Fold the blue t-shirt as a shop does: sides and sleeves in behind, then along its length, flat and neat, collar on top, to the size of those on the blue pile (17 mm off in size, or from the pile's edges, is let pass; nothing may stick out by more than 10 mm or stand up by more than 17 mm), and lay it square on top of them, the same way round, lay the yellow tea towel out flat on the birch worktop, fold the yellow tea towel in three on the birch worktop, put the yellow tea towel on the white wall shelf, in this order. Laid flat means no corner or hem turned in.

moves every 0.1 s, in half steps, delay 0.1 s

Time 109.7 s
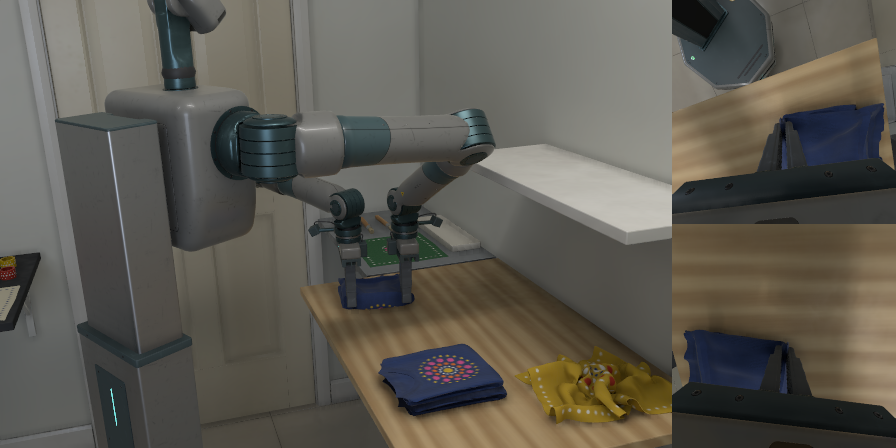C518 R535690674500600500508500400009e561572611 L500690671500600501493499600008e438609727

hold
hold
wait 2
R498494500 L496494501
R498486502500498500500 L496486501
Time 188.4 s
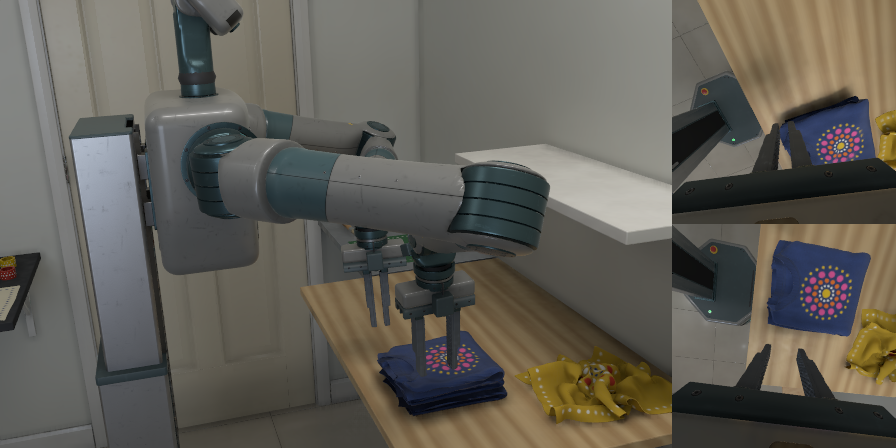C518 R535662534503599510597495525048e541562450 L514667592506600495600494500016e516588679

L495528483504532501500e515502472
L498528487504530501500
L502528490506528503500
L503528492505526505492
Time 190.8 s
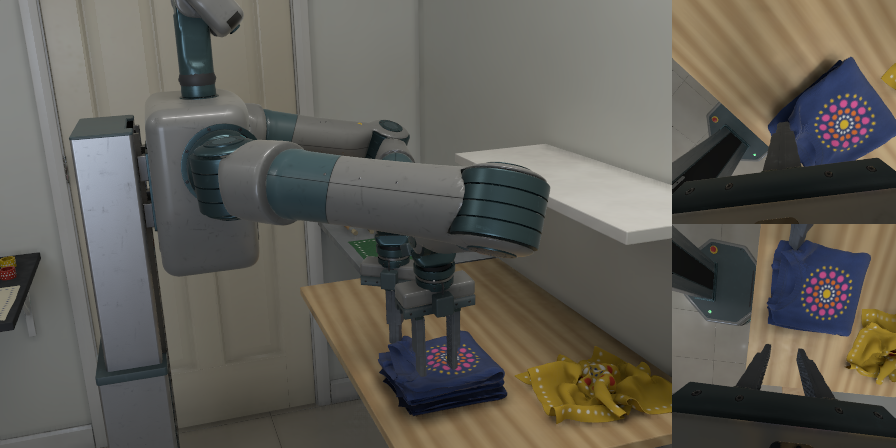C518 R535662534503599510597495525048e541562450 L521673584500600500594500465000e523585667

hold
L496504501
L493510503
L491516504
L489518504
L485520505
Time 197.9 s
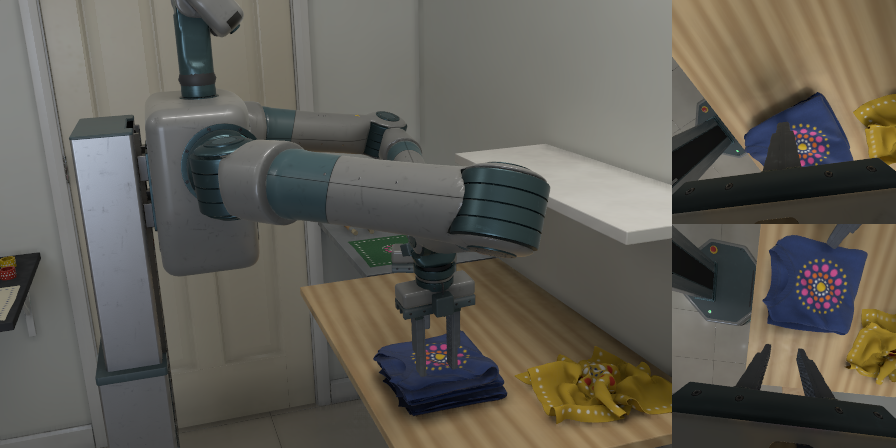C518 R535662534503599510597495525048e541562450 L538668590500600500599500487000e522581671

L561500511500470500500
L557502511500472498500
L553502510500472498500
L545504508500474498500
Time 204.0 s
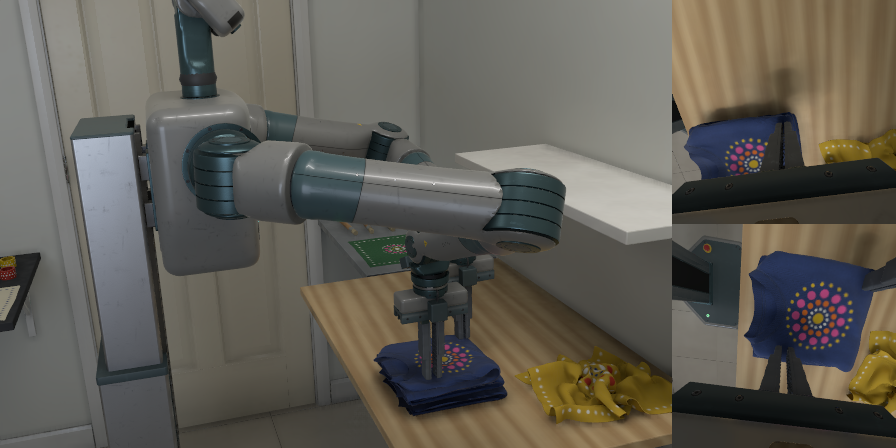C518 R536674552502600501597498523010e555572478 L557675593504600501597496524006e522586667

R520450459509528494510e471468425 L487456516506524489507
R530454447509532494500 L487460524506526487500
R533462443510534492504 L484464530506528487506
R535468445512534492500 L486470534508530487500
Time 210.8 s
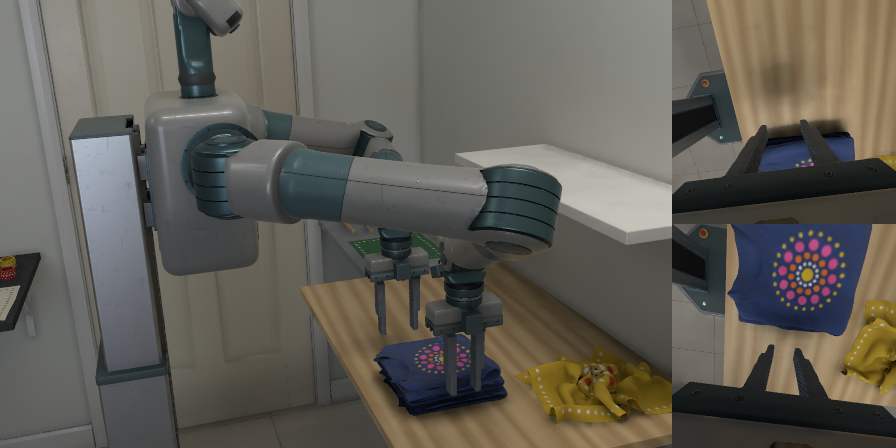C518 R548676538500600500597500525036e549567463 L524676600500600500597500525060e514588682

R498534524 L516532481
R496522524 L513522482
R494512519 L509512483
R492504521 L506504481
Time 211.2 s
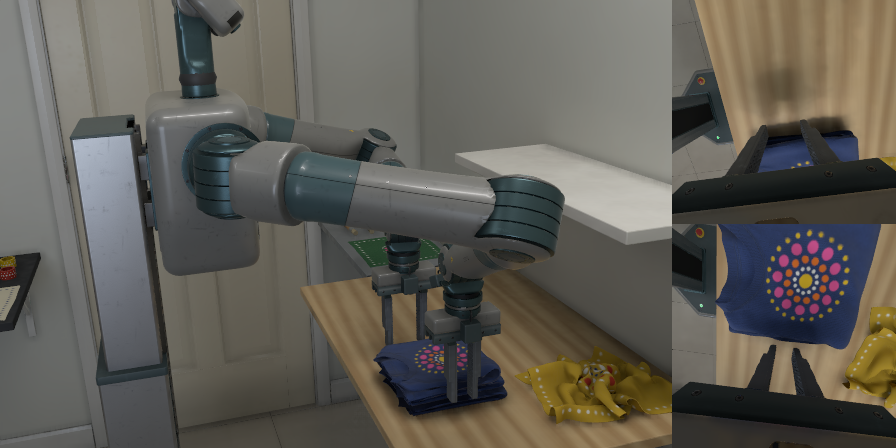C518 R548682542500600499597500525029e552572469 L527682597500600500597500525060e516592678

R492500521 L504500480
R492498521 L504498480
R492498519 L503498482
R493498517e507498516 L503498484
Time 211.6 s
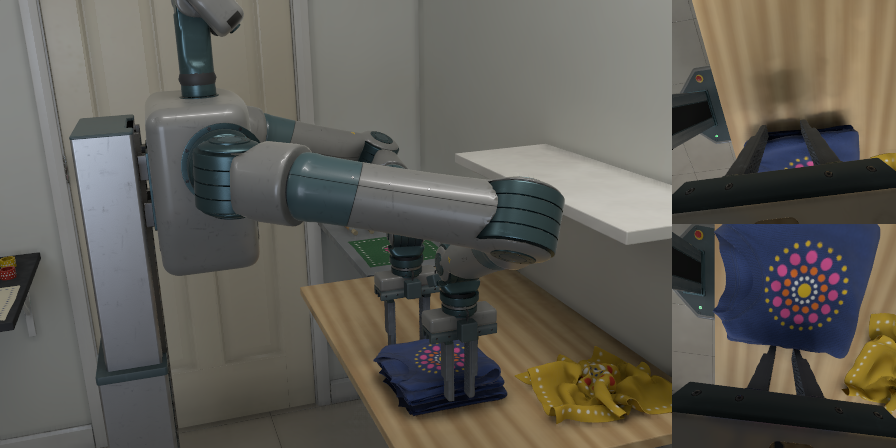C518 R547683545500600499597500525029e553573472 L529683594500600500597500525060e517593675

R494498513e506498513
R496500509502500500500e504498511 L501500494
Re502498502
R498498502
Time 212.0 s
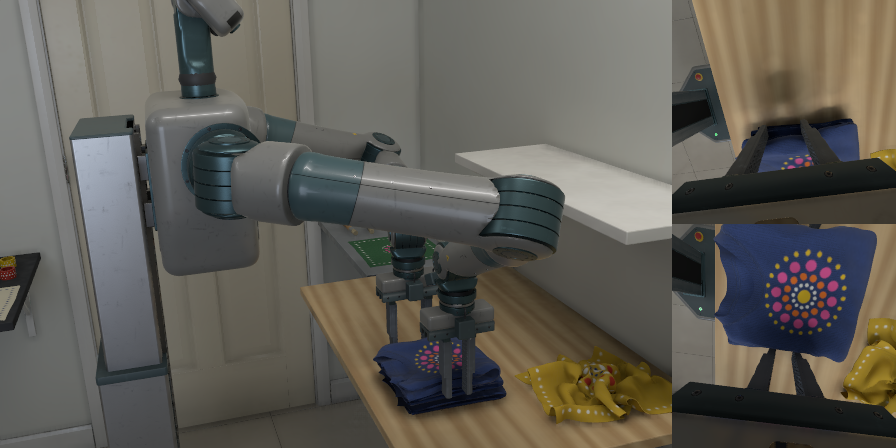C518 R547683547500600499597500525029e554573475 L529683592500600500597500525060e518594673

R499498496 L495498507
R500498488 L493498515
R504498478 L491498525
R505494471 L490496531
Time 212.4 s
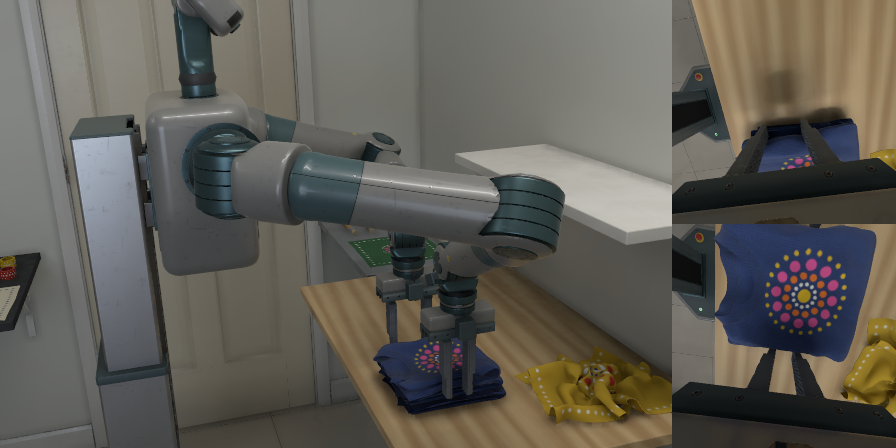C518 R547683547500600500597500525029e553573474 L529683592500600500597500525060e517593674

R509486465 L487490536
R509476461500500500505 L487480538500500500496
R514456456 L490460541
R519440455 L495444540e488456541
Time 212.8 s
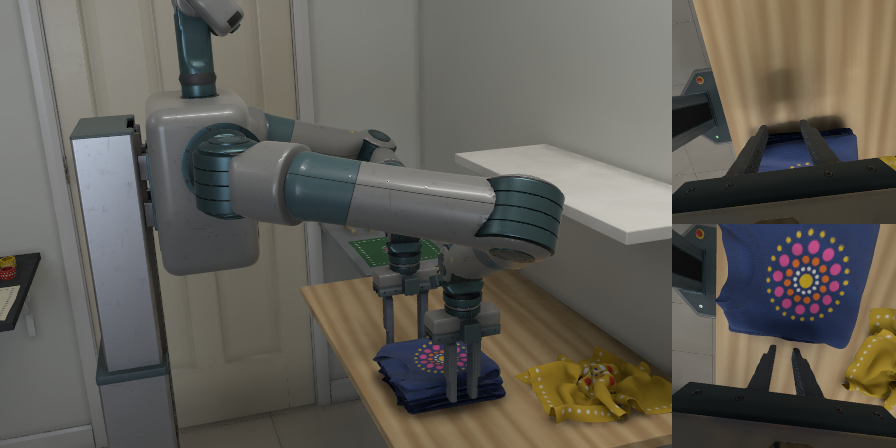C518 R548681541500600500597500525035e551571468 L528681598500600500597500525060e515592679

R516448466 L496452530e493462529
Le497474516
hold
hold
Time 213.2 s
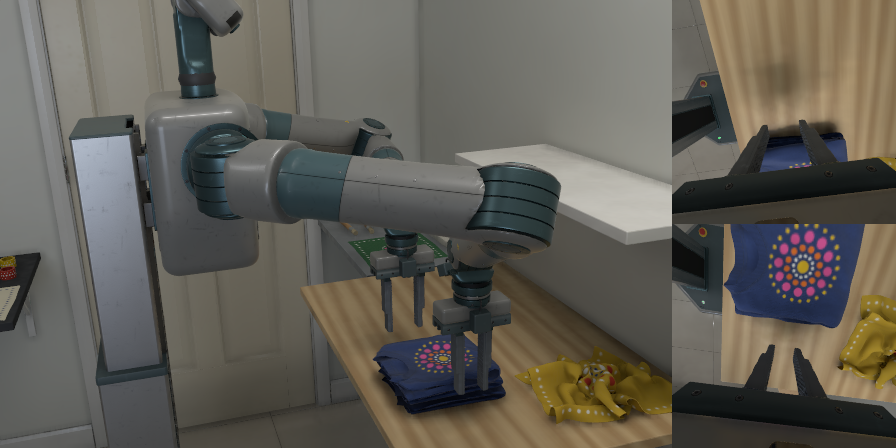C518 R551673535500600501597500525034e548565460 L527674603500600500597500525056e513586684

R498498500
hold
hold
hold
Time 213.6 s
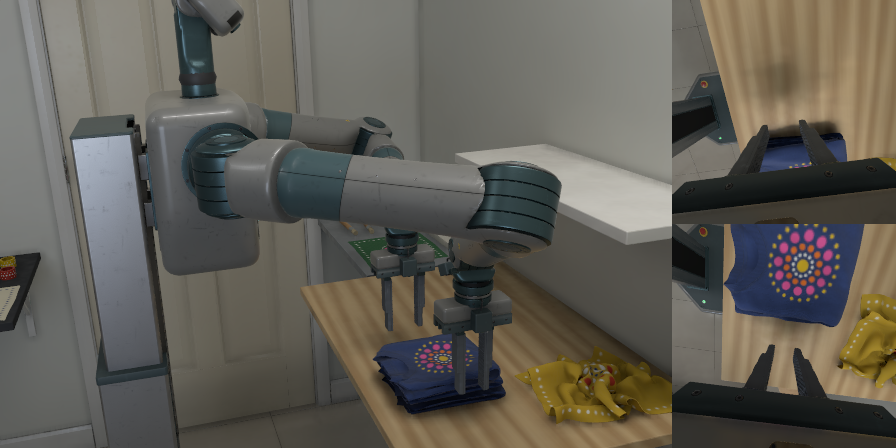C518 R551673535500600500597500525034e548565460 L527674603500600500597500525056e514586684

hold
R492492513500500500495
R485486524500500500488
R477482534 L498498502
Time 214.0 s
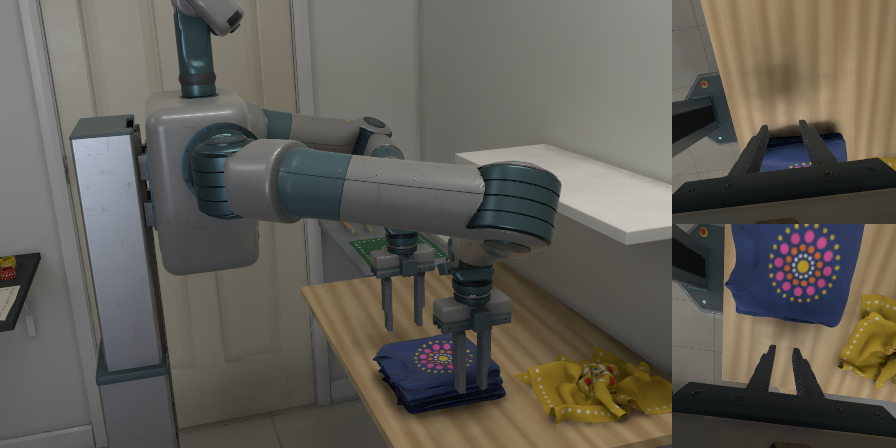C518 R551673536500600500597500525022e548565461 L527674603500600500597500525056e514586684

R474482540498500500492e521494541
R469486545e523494549
R466488551500500500494
R466494553
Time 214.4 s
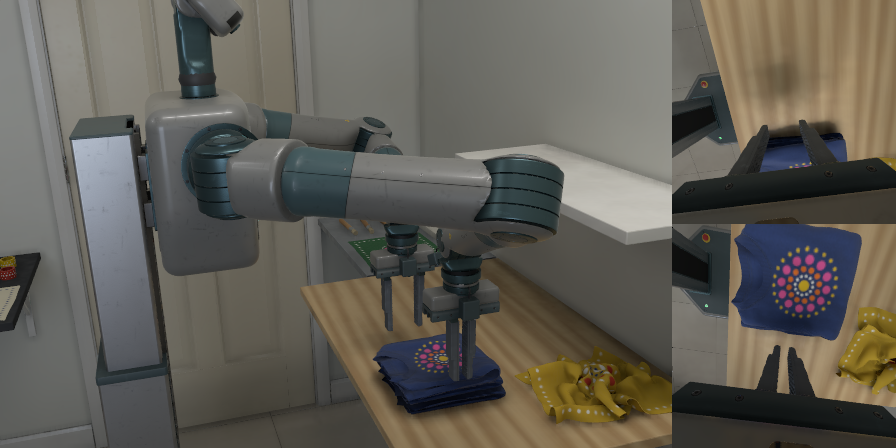C518 R547670542500600499597500525007e551564466 L527674603500600500597500525056e514586684

R465498555
R463506556
R463514554500500500493
R471522546
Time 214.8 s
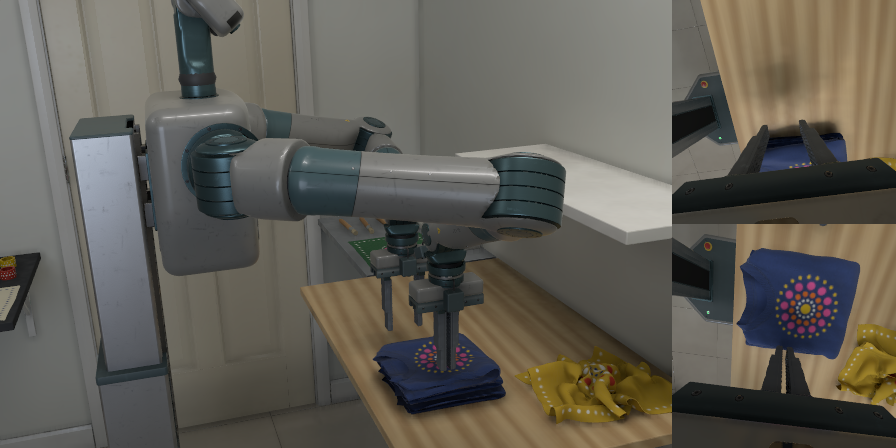C518 R541671551500600500597500525000e554566475 L527674603500600500597500525056e514586684

R480526531
R488534518e507524530
R494536509
R497530504
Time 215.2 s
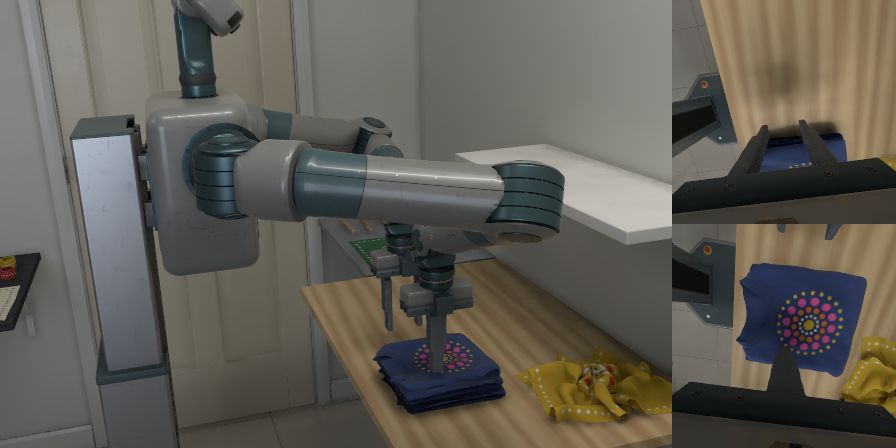C518 R538676557500600500597500525000e557570483 L527674603500600500597500525056e514586684

R498520500
R498510500
R498506498
R499502496
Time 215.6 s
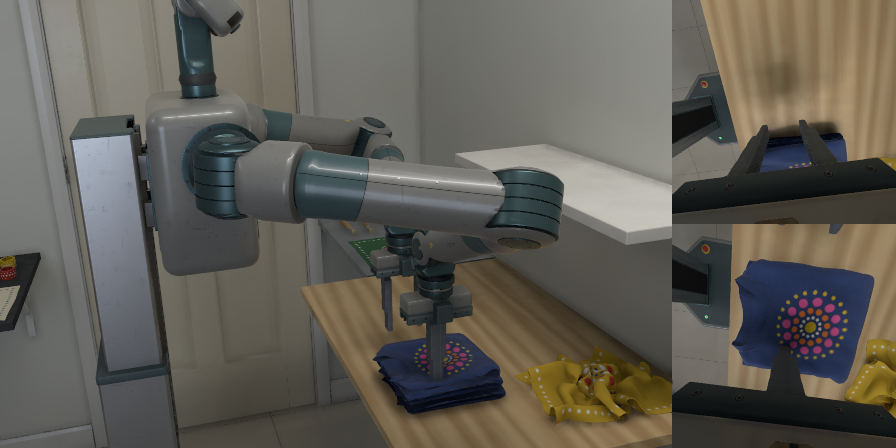C518 R538679557500600500597500525000e557573484 L527674603500600500597500525056e514586684

R499502494
R500500490
R500500488
R500500488
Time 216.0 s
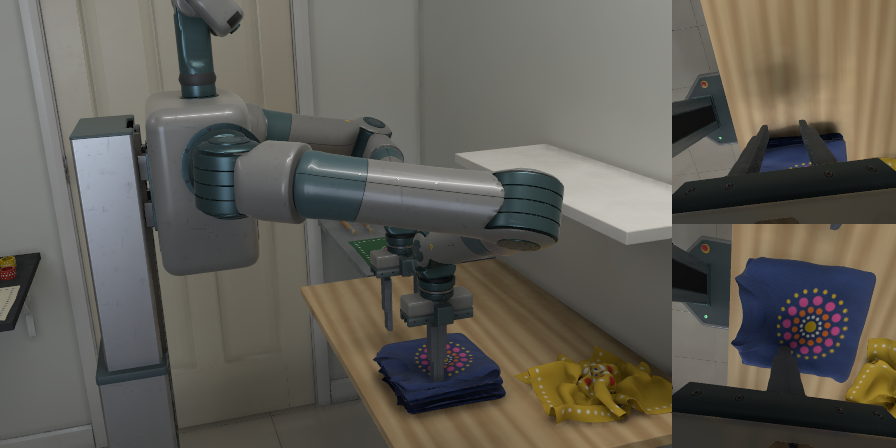C518 R538680556500600500597500525000e557573483 L527674603500600500597500525056e514586684

R502500488
hold
R499498496
R498492498
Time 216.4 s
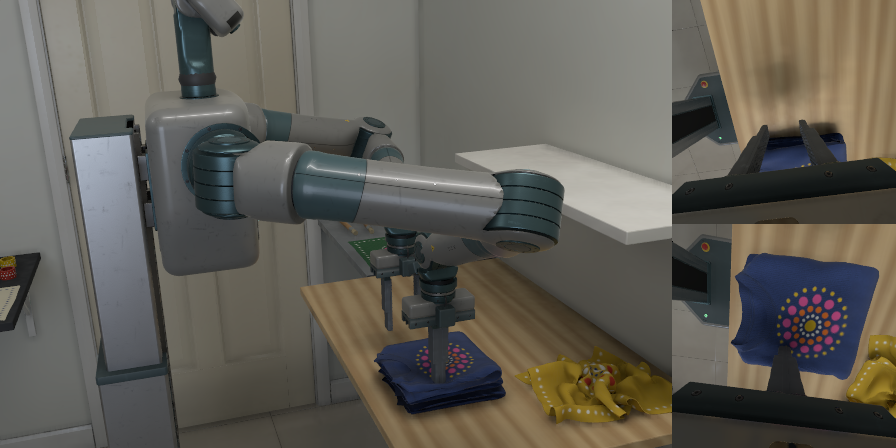C518 R539680554500600500597500525000e556573481 L527674603500600500597500525056e514586684

R498482500
R498470500
R498462500
R498470500
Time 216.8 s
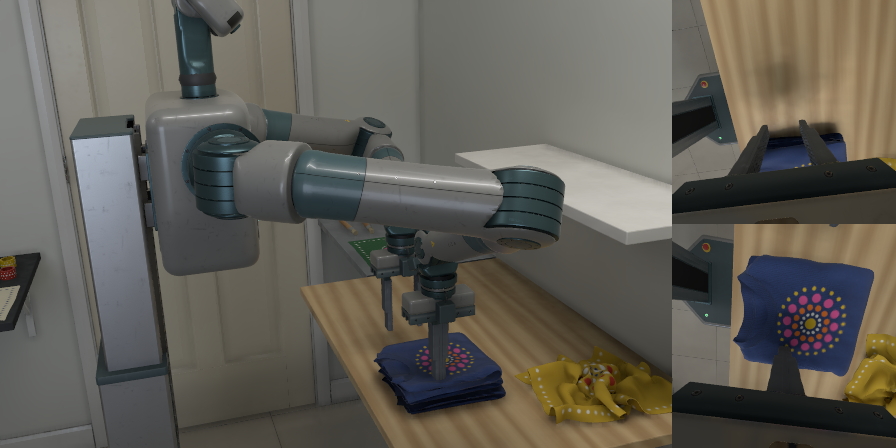C518 R539677554500600500597500525000e556572481 L527674603500600500597500525056e514586684

hold
hold
R498496502
hold
hold
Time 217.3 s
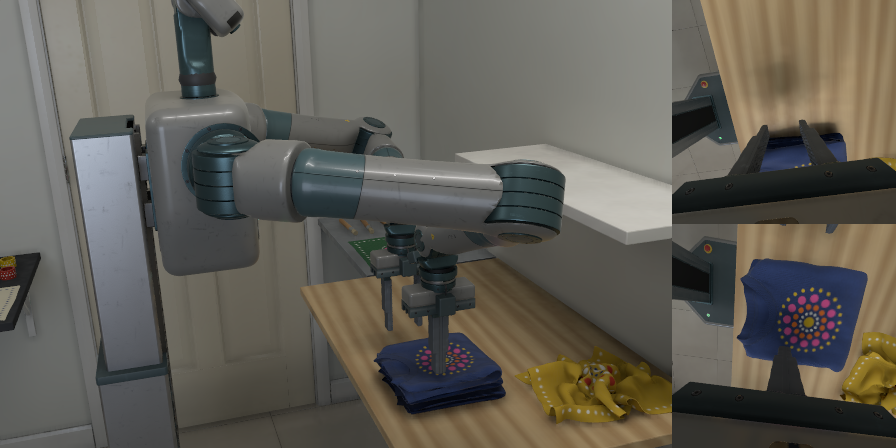C518 R539674554500600500597500525000e556569480 L527674603500600500597500525056e514586684

R508490503
R519482506
R533474508e502476502
R539474509e503470505
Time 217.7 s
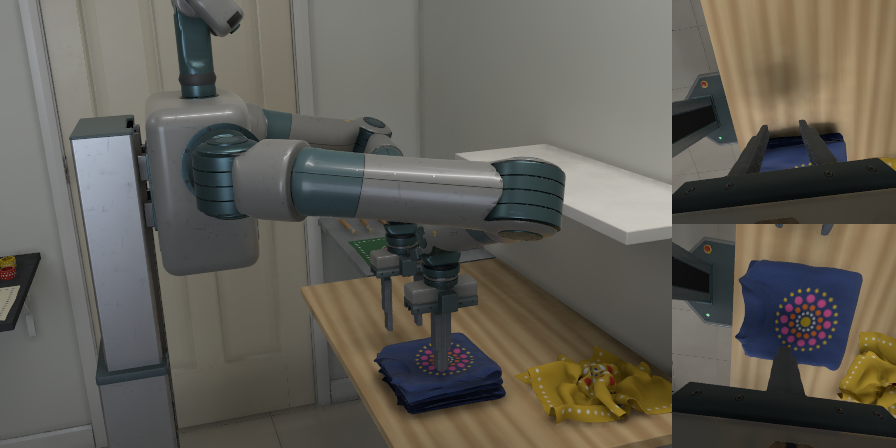C518 R541672555500600500597500525000e556568480 L527674603500600500597500525056e514586684

R545478510e505474507
R551484511
R559490513
R565498512
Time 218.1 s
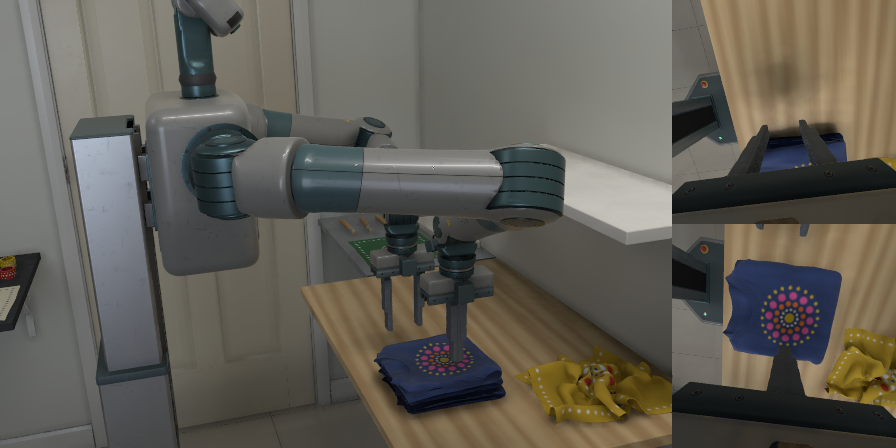C518 R548669556500600500597500525000e556564481 L527674603500600500597500525056e514586684

R563502512
R559504511
R545508510
R533516508
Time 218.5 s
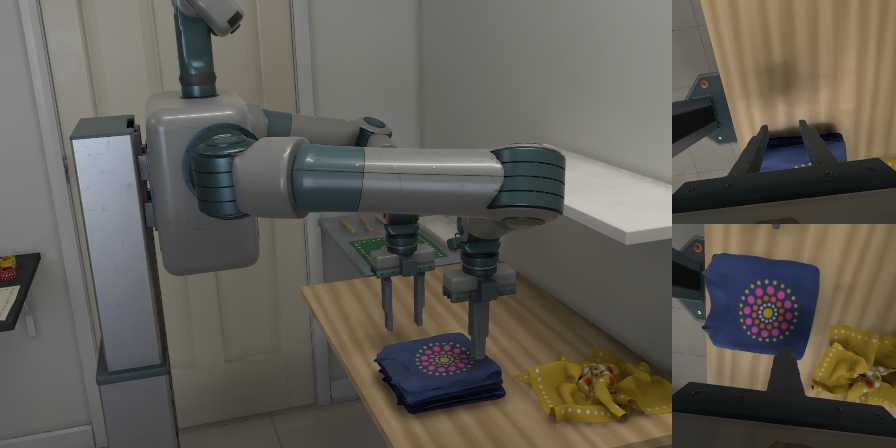C518 R560670558499600500597501525000e557564482 L527674603500600500597500525056e514586684

R519526506
R511534504
R506536501
R502532500
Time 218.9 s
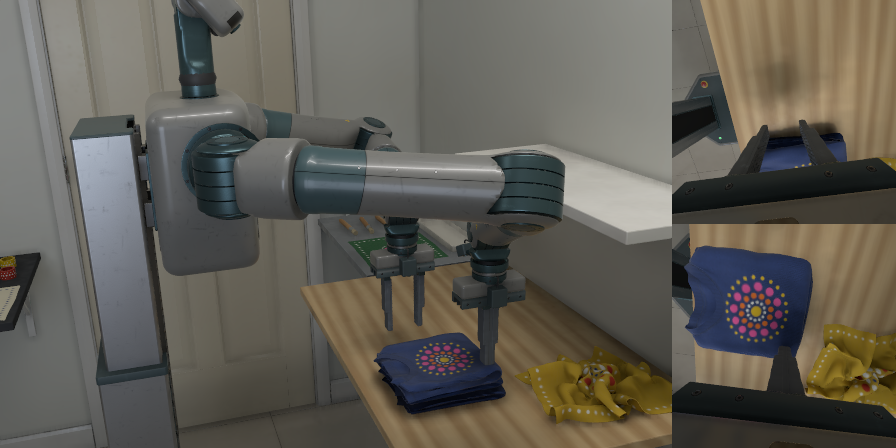C518 R563674559500600500597501525000e557567484 L527674603500600500597500525056e514586684

R500528500
R498522502
R498516502e502508511
R498512500
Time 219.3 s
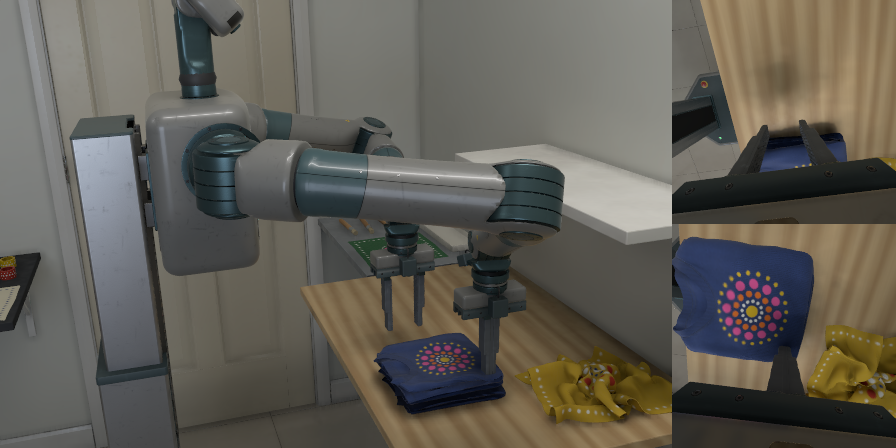C518 R564679559500600500597500525000e557570485 L527674603500600500597500525056e514586684

R498506500
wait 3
R498498500
R498492500
R498478500
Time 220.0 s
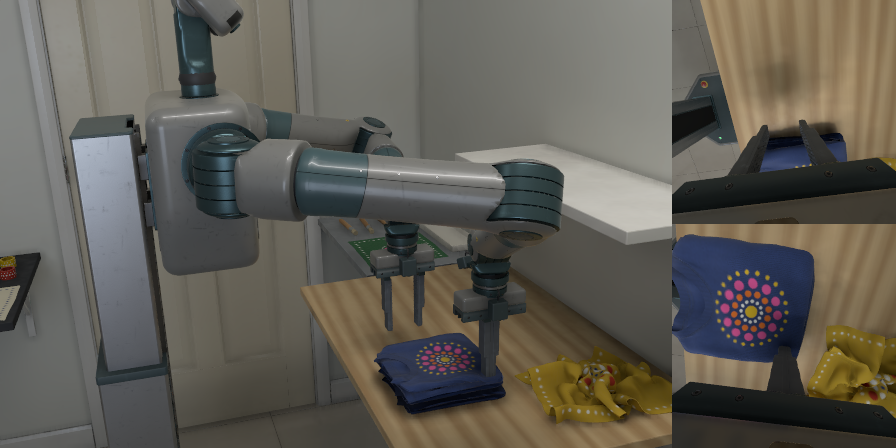C518 R564680559500600500597500525000e557570485 L527674603500600500597500525056e514586684

R498468500
R498470502
hold
R496492499
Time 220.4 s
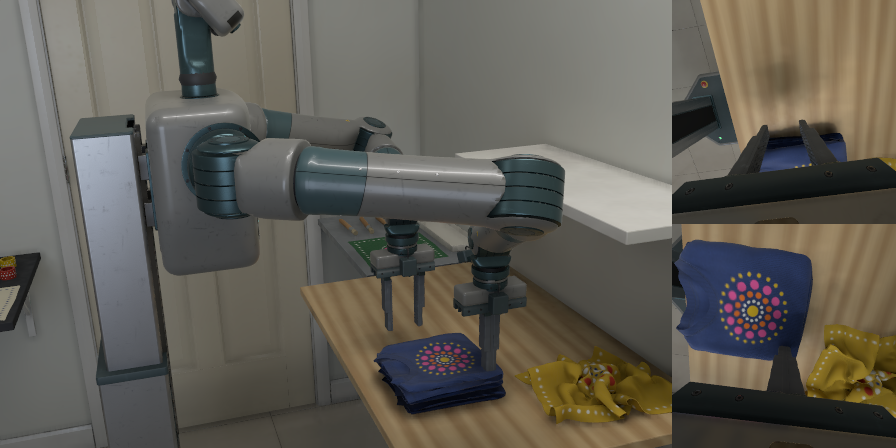C518 R564676559500600500597500525000e557568484 L527674603500600500597500525056e514586684

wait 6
R498498500
hold
hold
R501482494503506496510
R504466489503514492500
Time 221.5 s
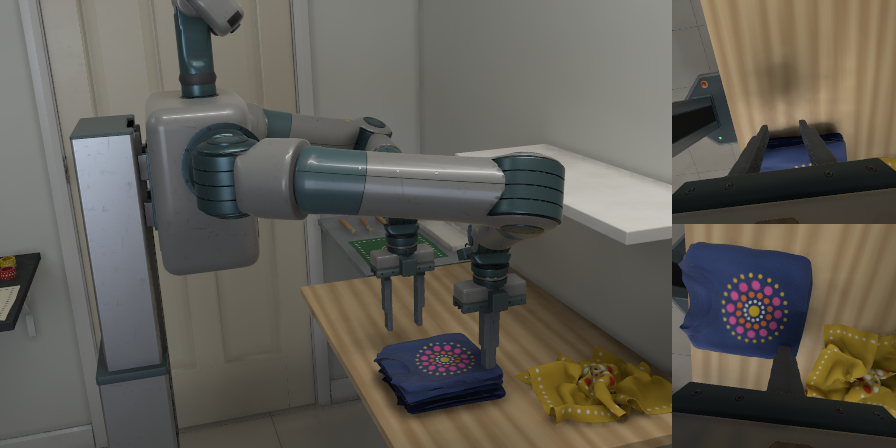C518 R564675559500600500597500525000e557568484 L527674603500600500597500525056e514586684

R508454481506522491500 L498498500
R508456477508526489504
R513464472510530490500
R516474466512534492504
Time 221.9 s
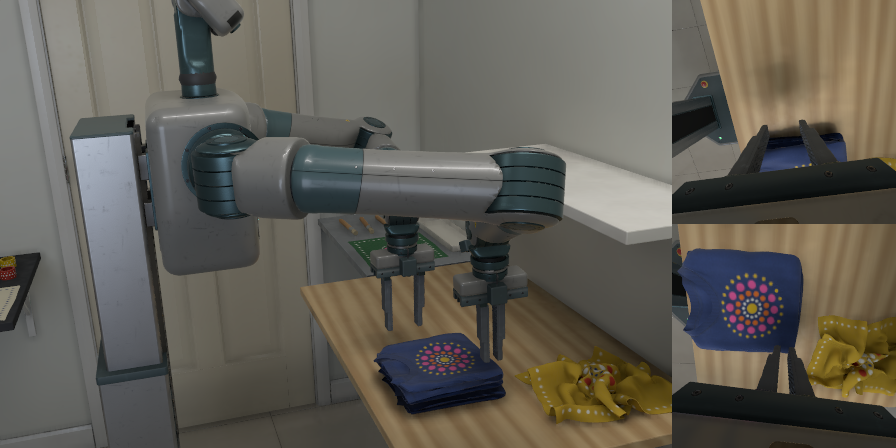C518 R565670556505600502599495515014e555564478 L527674603500600500597500525056e514586684

R521482461512538492500e477496439
R524484456514542492504e473498436
R527486452514544492500
R530488451516544491504
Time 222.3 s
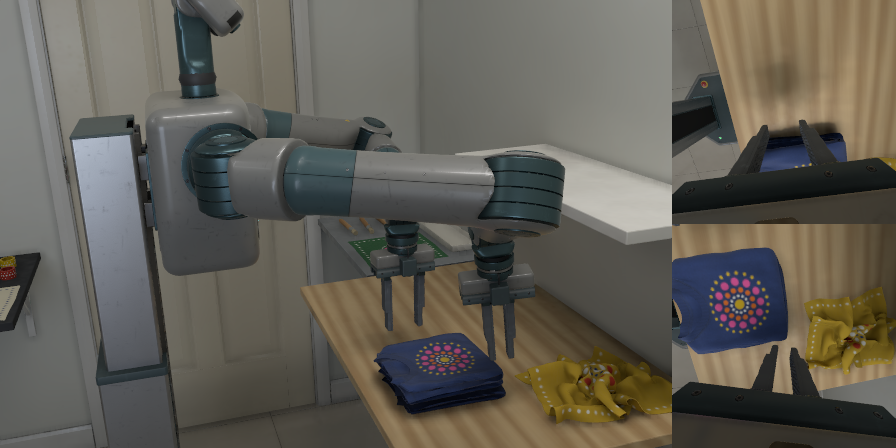C518 R568666551510599507599490496022e551564468 L527674603500600500597500525056e514586684

R532490449516546491500
R533492451516546491504
R533492455516546491500
R532496459518546491500
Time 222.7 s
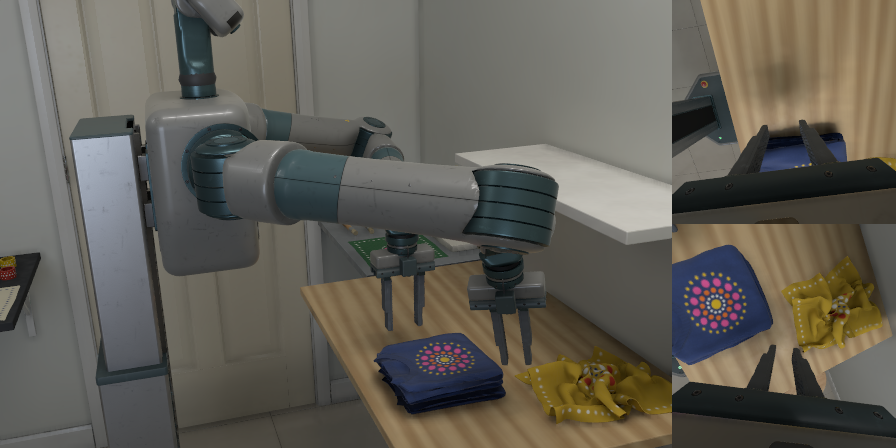C518 R574664541518597513593487466030e545565456 L527674603500600500597500525056e514586684

R531500465520544493500e470514456
R530502469519542495500
R527506473519538495500
R527508476519536495503
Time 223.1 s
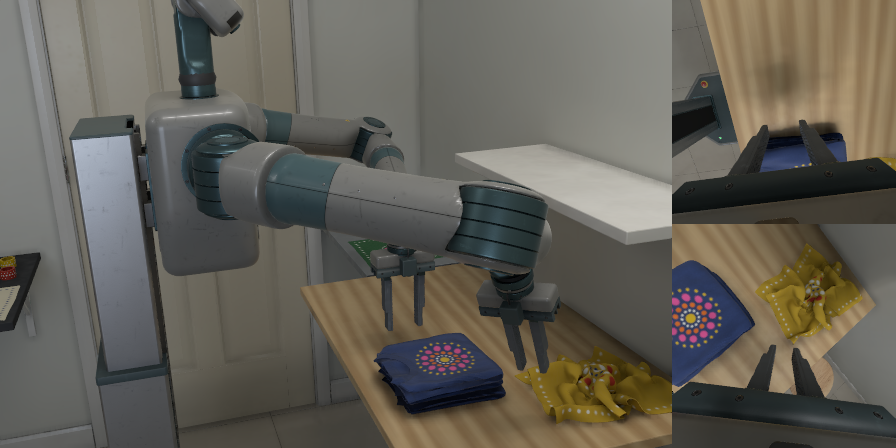C518 R580664535526595517581489442030e539568448 L527674603500600500597500525056e514586684

R524510482519534495500
R521510484517530497500
R520510490515526497500
R516508491513522496500
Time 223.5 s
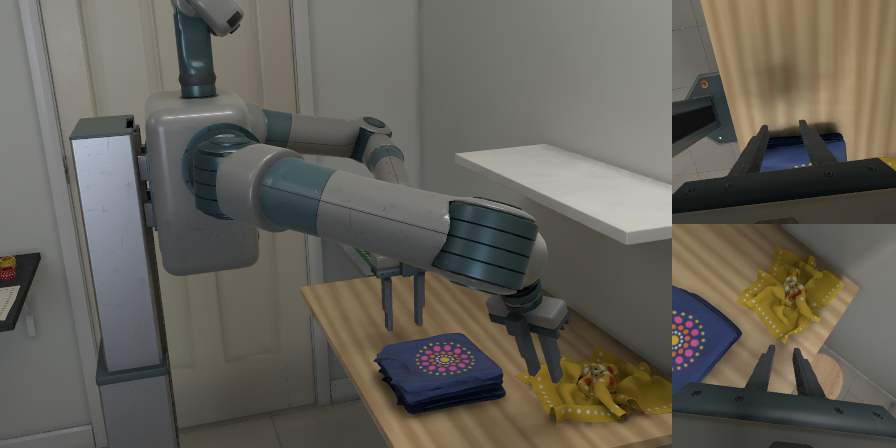C518 R584666531532592522567494426033e535571443 L527674603500600500597500525056e514586684

R511504496509516498500
R505502497
hold
hold
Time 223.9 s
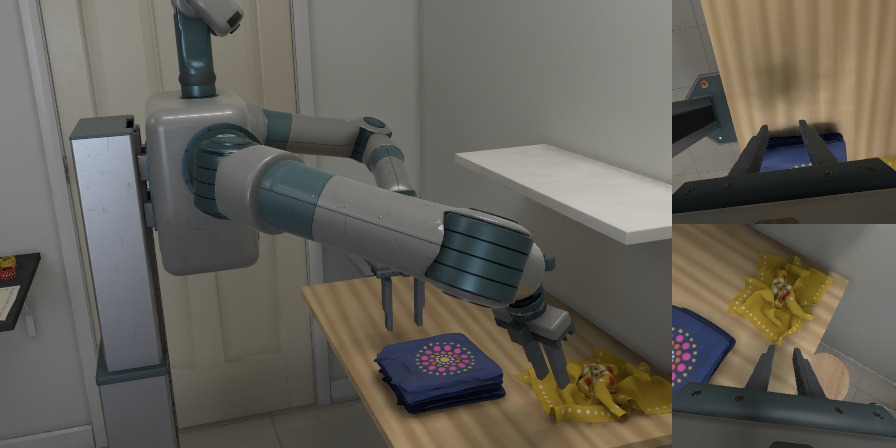C518 R587668530535591523559498419033e533574441 L527674603500600500597500525056e514586684

hold
L498490491500500500497
L498482479500500500495
L500478467
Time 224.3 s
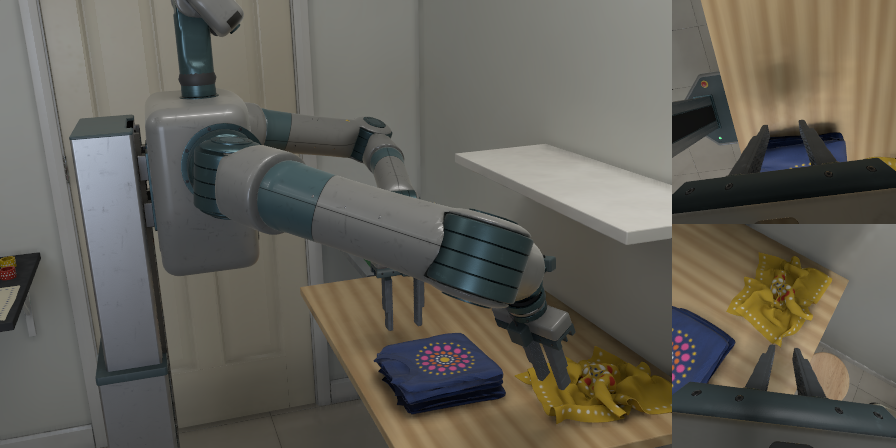C518 R587668530536590523559498419033e533574441 L527673603500600500597500525051e514586684

L499478461
L500484455
L499492449
L500502445
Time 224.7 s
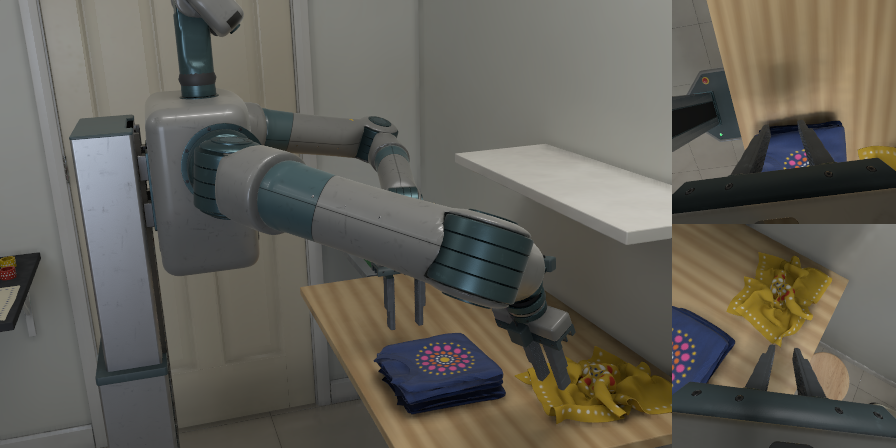C518 R587668530536590523559498419033e533574441 L527670596500600500597500525051e517585679

L500510445
L500516455
L499522471
L498530487
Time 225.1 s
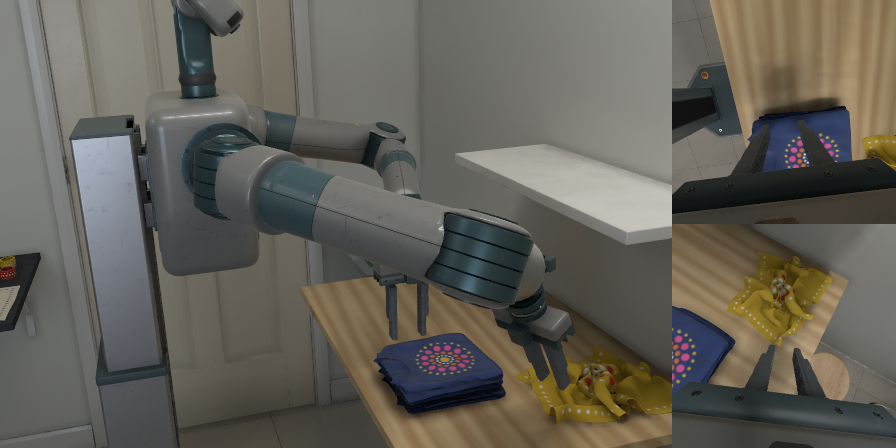C518 R587668530536591523559498419033e533574441 L528672588500600500597500525051e521587670

L497534495
L496532499
L498526500
L496518499498500498497
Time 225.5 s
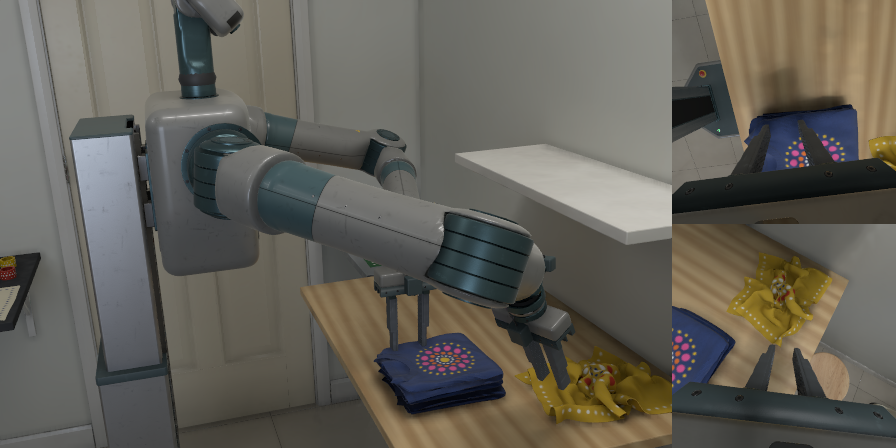C518 R587668530536590523559498419033e533574441 L528678586500600500597500525051e521591668

L498512500498500500496
L498506502
L498504502500500500503
hold
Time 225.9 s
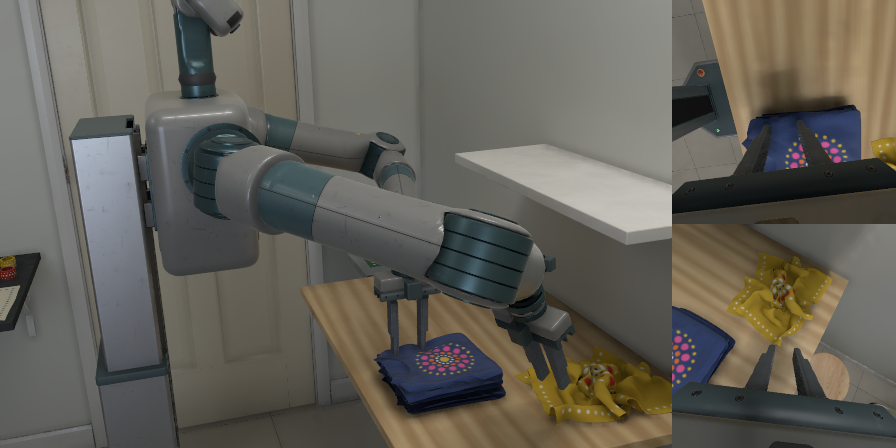C518 R587668530536590523559498419033e533574441 L528680586500600500597500525047e520593668

hold
L498496502
L498490502
L498476502
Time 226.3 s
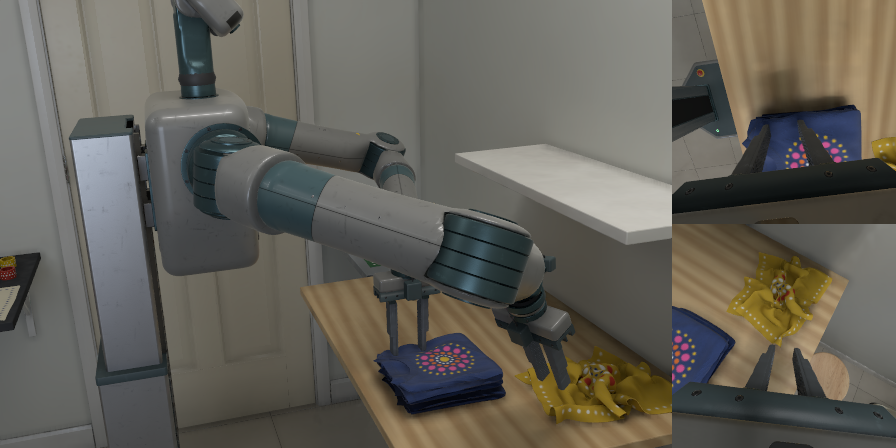C518 R587668530536590523559498419033e533574441 L528680586500600500597500525050e520593668

L498466502
L498470502
hold
hold
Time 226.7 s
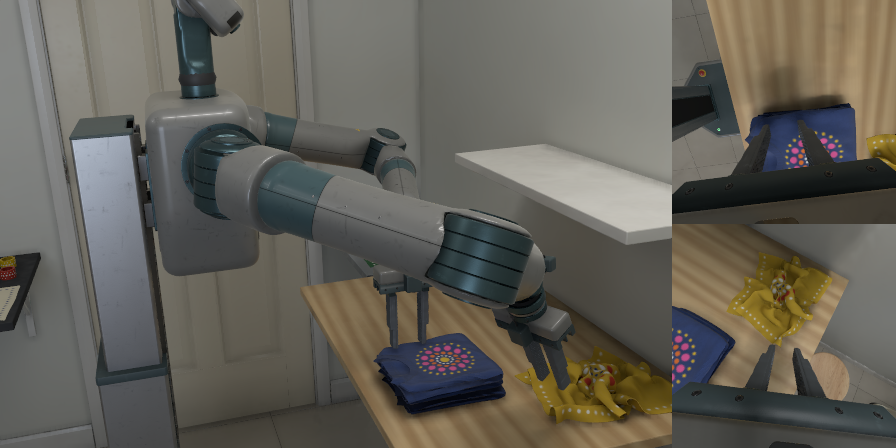C518 R587668530536590523559498419033e533574441 L528675586500600500597500525050e521590669

hold
hold
L505480505501508496497
L512464510501514492496e508462503
L521452516504520491500
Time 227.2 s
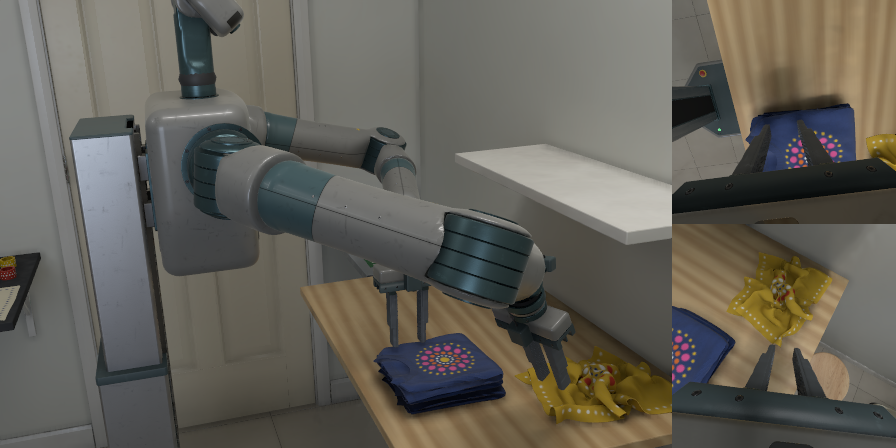C518 R587668530536590523559498419033e533574441 L528675586500600500597500524047e521589669

L523454517504524489500
L530464516506528489500
L534474514506532489497
L538482513508536489500
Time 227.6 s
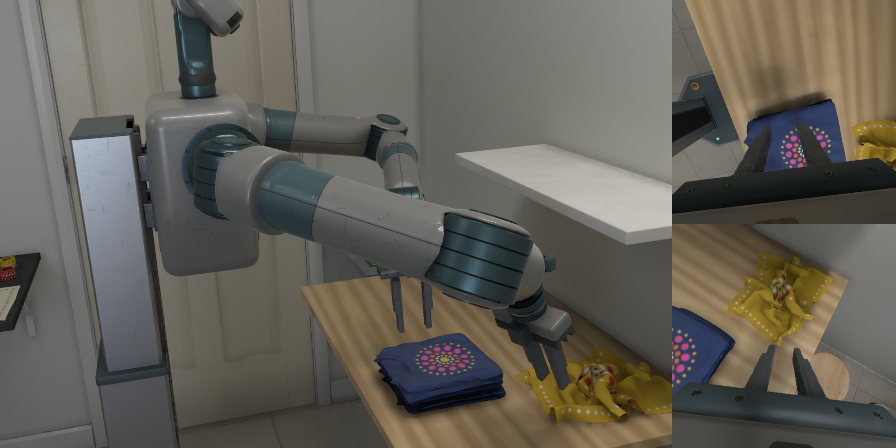C518 R587668530536590523559498419033e533574441 L532667588507600502599493511046e522581670

L543484512508538489500
L546486513510540488500
L548488513510542488500
L550490513511544486500
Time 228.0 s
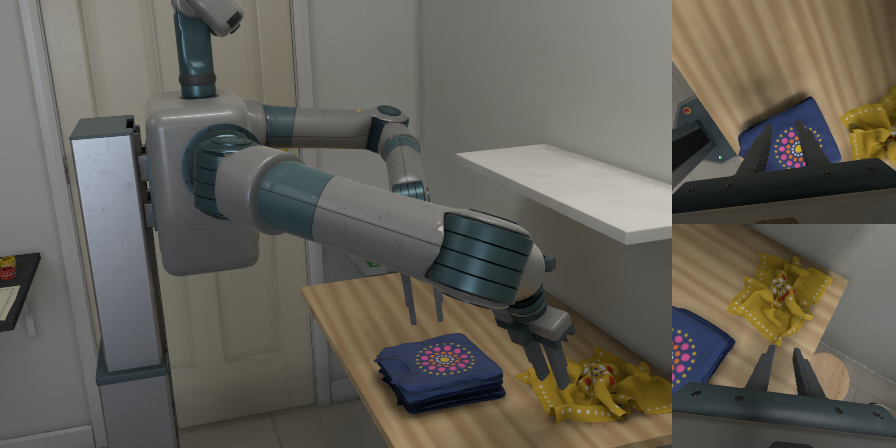C518 R587668530536590523559498419033e533574441 L539665590513599504599487489043e523576669

L551492511509544485496
L553492512509544485500
L551492511511546486500
L551494511511546486500
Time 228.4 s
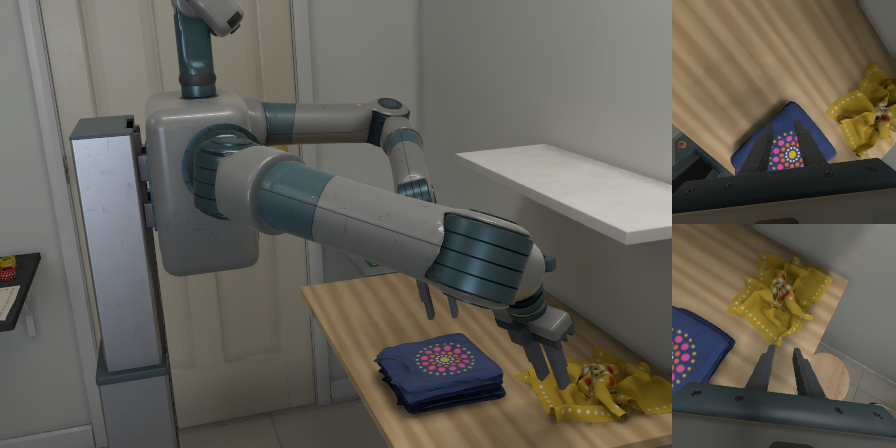C518 R587668530536590523559498419033e533574441 L548663592522597505591481464039e524572669

L549496509512546488500
L550498505512544488500
L549502499514544490497
L547504490514542490500
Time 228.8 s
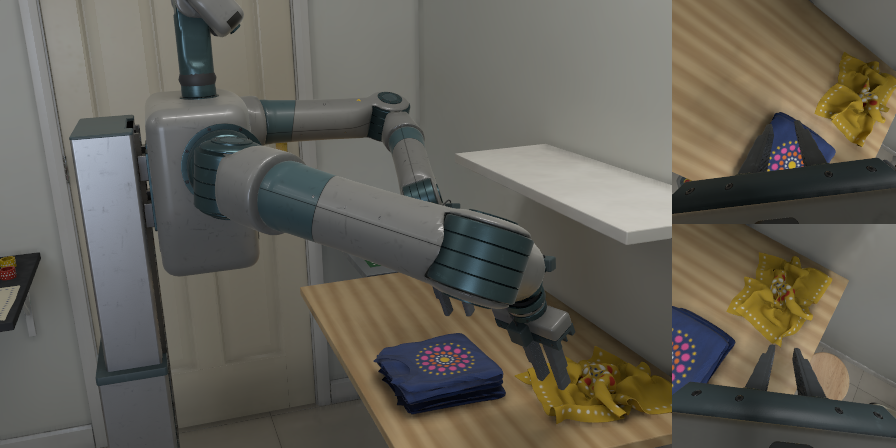C518 R587668530536590523559498419033e533574441 L557663593530595505577478440039e524569669

L546508484514540492500e512488468
L545510478514538492500e515490462
L543512477513536494500
L539514477511532494500
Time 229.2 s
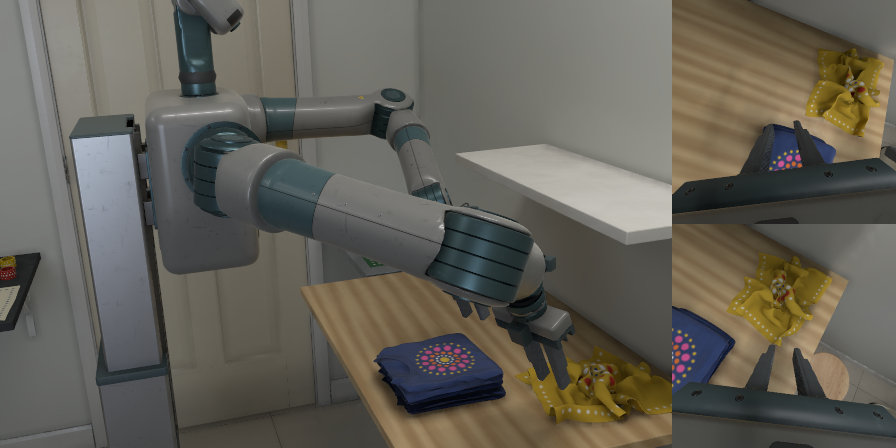C518 R587668530536590523559498419033e533573441 L565664591536593505559481422036e526566664

L535510478509530494497
L530510479509526494497
L526508480507522495497
L517504487505514497500
